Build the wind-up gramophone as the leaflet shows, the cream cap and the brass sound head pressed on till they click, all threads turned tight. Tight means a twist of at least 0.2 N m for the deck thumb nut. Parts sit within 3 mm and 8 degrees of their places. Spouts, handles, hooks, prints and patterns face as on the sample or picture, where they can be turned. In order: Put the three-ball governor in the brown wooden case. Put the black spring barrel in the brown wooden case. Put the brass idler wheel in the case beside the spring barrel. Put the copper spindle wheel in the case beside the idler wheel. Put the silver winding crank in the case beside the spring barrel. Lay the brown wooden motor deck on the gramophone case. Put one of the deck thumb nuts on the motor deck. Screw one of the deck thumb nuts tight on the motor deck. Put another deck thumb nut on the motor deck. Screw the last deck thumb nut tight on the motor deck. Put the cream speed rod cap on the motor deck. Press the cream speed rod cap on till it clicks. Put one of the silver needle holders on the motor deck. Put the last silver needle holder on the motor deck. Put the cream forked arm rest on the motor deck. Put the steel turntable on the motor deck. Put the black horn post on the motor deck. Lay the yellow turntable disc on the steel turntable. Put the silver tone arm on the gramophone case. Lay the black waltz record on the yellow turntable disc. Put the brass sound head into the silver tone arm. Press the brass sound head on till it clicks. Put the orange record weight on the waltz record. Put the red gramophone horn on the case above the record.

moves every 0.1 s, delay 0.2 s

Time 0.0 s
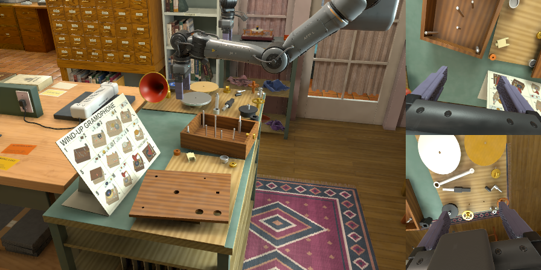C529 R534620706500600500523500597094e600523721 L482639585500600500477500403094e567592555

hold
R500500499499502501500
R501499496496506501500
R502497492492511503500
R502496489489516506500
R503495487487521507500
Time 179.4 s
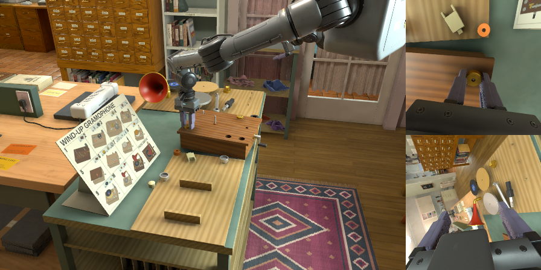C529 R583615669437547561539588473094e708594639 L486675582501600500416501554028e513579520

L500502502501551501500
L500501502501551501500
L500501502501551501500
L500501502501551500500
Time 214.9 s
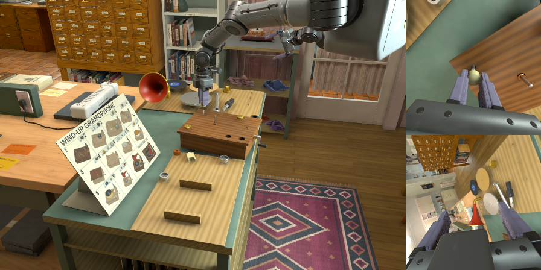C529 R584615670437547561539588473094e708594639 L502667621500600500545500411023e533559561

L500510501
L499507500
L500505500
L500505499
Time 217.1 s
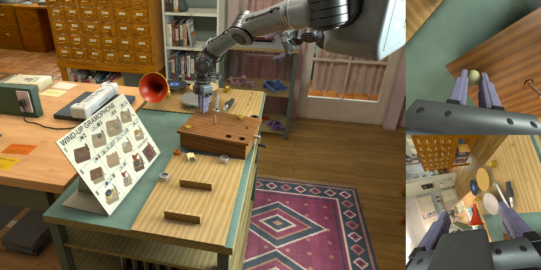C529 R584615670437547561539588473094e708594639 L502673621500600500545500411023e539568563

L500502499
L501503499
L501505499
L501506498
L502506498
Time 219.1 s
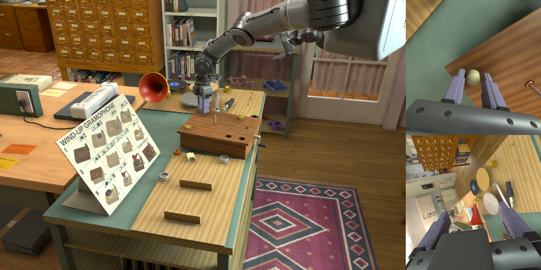C529 R583615670437547561539588473094e708594639 L502674621500600500545500411033e540569563

L499495500
L499491500
L500488500
L499489500
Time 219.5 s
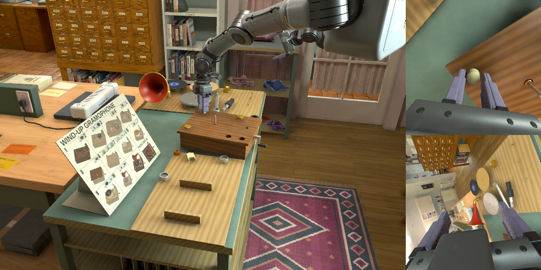C529 R584615670437547561539588473094e708594639 L502672621500600500545500411031e539568563

L500493500
L500497499
hold
hold
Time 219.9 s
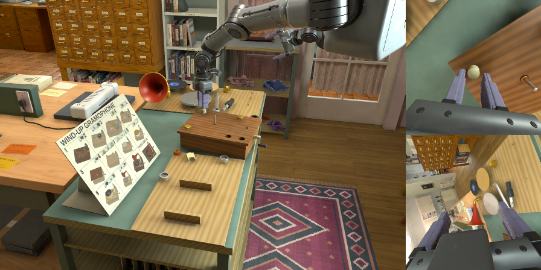C529 R584615670437547561539588473094e708594639 L502669621500600500545500411031e535563562

L500500500500500500469
hold
hold
hold
hold
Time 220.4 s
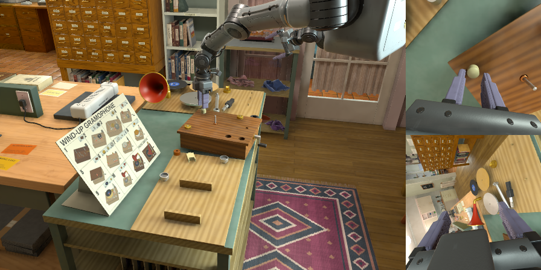C529 R584615670437547561539588473094e708594639 L502668620500600500545500411024e535562561

hold
hold
L500501500
L501503500
L501505500
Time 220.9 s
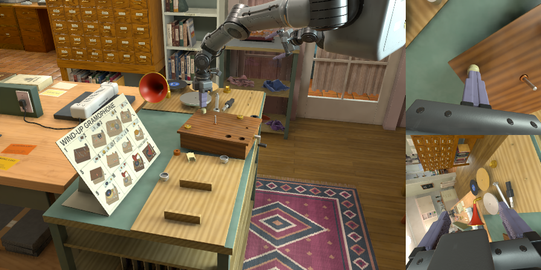C529 R584615670437547561539588473094e708594639 L502668620500600500545500411000e535562561

L501506499
L501506499
L500505499
L501505499
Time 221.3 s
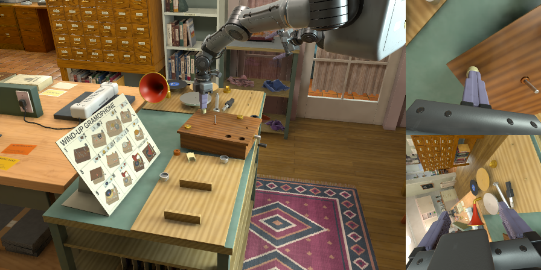C529 R584615670437547561539588473094e708594639 L502670620500600500545500411000e536564562

L502506499
L502508498
L503510498
L504512497
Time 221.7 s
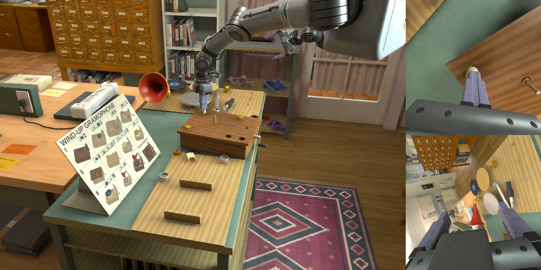C529 R583615670437547561539588473094e708594639 L502671620500600500545500411000e536565562

L504513497
L504514497
hold
L505515496
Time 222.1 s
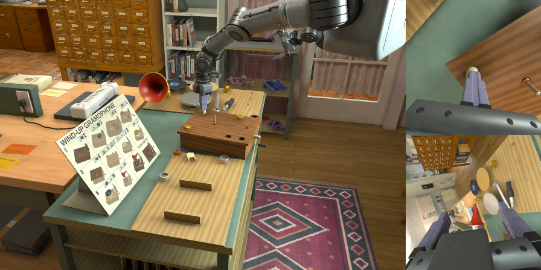C529 R583615670437547561539588473094e708594639 L502672620500600500545500411000e536565562

hold
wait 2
L504513497
L503510498
L502505499
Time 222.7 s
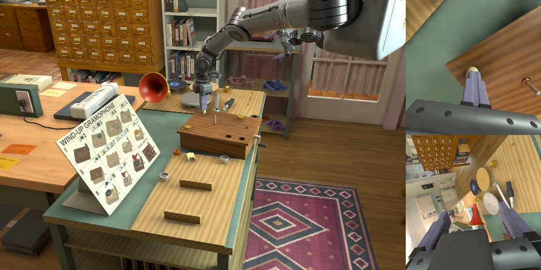C529 R583615670437547561539588473094e708594639 L502672620500600500545500411000e536565562

L501498500
L500490498
L500482494500498500500
L503481481500494500500e463477474
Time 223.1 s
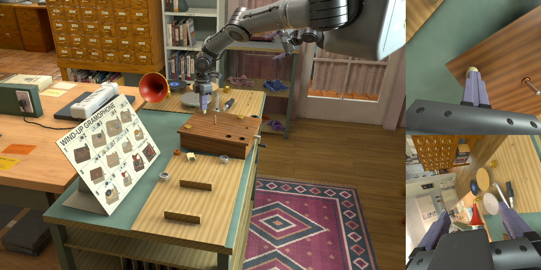C529 R584615670437547561539588473094e708594639 L503671620500600499545499411000e536565562

L508484468500491500540e455478460
L511487457500489500540e455482452
L514491452500487500540
L516498448500486499540
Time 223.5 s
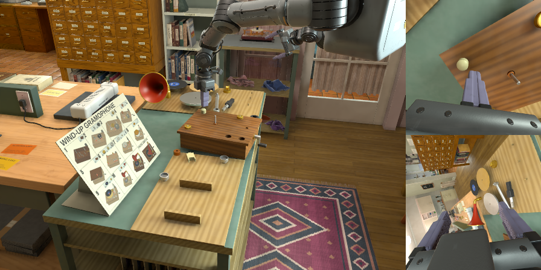C529 R583615670437547561539588473094e708594639 L504664612500600500552500414000e521555551

L516504448500485499540
L515510447500485499531
L515512448500486499500
L515513448499486499500
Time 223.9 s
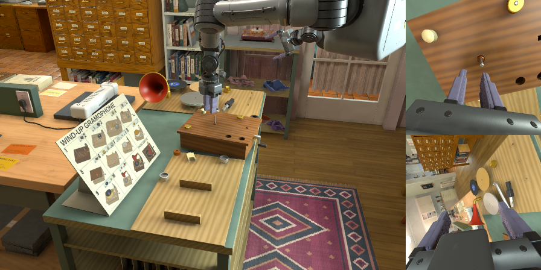C529 R583615670437547561539588473094e708594639 L510662590500600500569500427035e507552529

L515514448499486500500
L514515450500487500500
L513518453500487499500
L511525461500489499500
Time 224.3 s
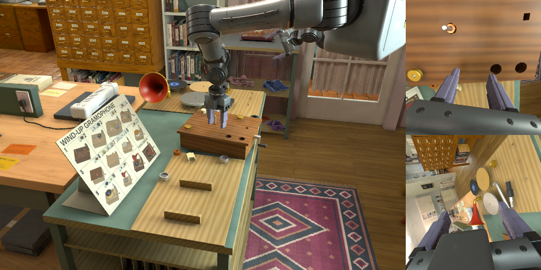C529 R584615670437547561539588473094e708594639 L517668567500600500583500444052e502555510

L509531472500492500500
L505527483500496500500
L502520492500498500500e502508501
L500511497
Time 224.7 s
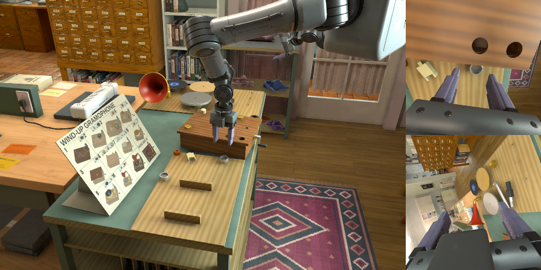C529 R584615669437547561539588473094e708594639 L522678550500600500591500458052e502560497

hold
hold
hold
L500504500
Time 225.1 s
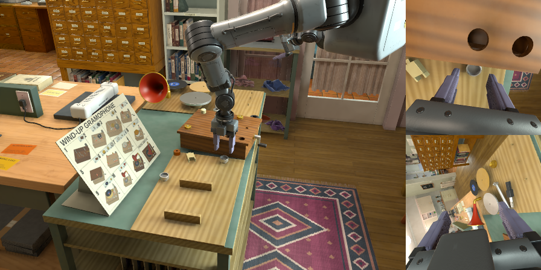C529 R584615670437547561539588473094e708594639 L522684548500600500592500460052e503563497

L500509500
L501515500
L501518501
L501518500
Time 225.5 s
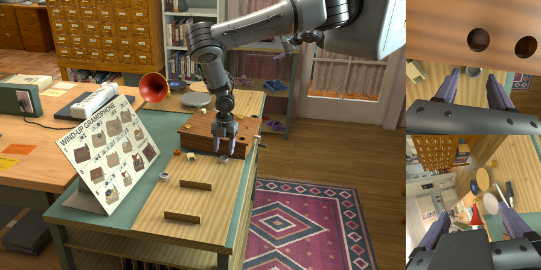C529 R584615670437547561539588473094e708594639 L522686548500600500592500460052e503564498

L501514500
L500509500
L500506500
hold
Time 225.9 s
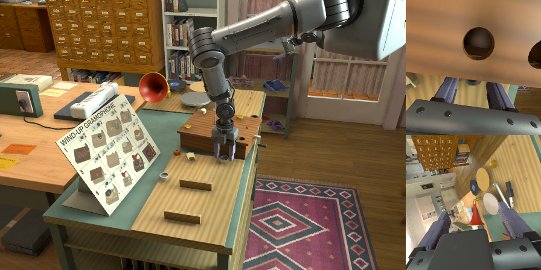C529 R584615670437547561539588473094e708594639 L523693548500600500592500460052e504568500

hold
L499500501500500500460
L499500501500500500460
L500500500500500500460
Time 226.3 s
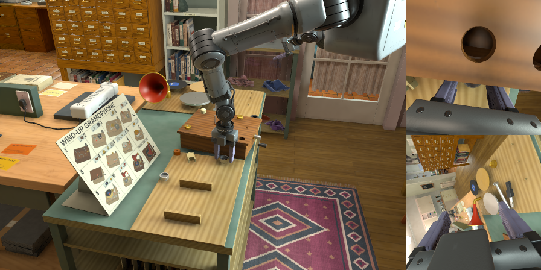C529 R584615670437547561539588473094e708594639 L523694548500600500592500460052e505569501

hold
L500500500500500500463
hold
hold
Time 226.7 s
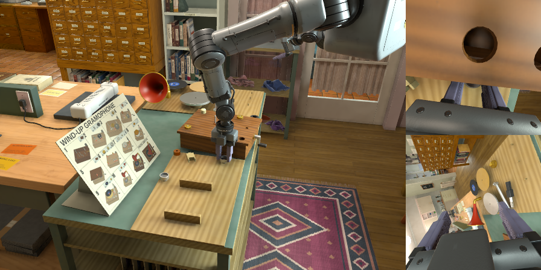C529 R584615670437547561539588473094e708594639 L523694548500600500592500460034e505569501

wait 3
L500495500
L500489500
L500479500
L500469500
L501459501500501500500
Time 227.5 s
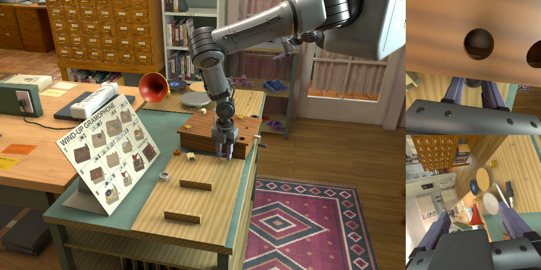C529 R584615670437547561539588473094e708594639 L523691548500600500592500460034e504568500

L505456503500503500500
L513463508499507500500
L522473513499512500500e498487519
L531484519500517500500
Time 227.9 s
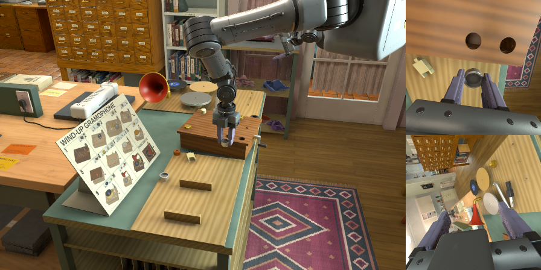C529 R583615669437547561539588473094e708594639 L524673549500600501590500457034e502559495

L533492520500519500500
L527497516499515500500
L517498511500510500500
L508499505
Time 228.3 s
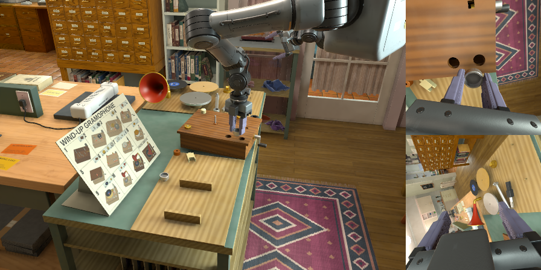C529 R584615670437547561539588473094e708594639 L537667557500600500577500436034e501556505

hold
hold
L500500500
hold
L500503500
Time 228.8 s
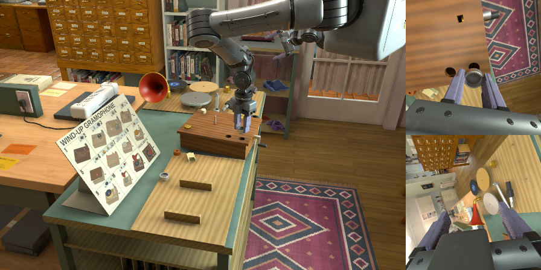C529 R584615670437547561539588473094e708594639 L540667559500600500573500431034e502557510

L500507500
L501512500
L501516500
L501515500
L500511500500501500500
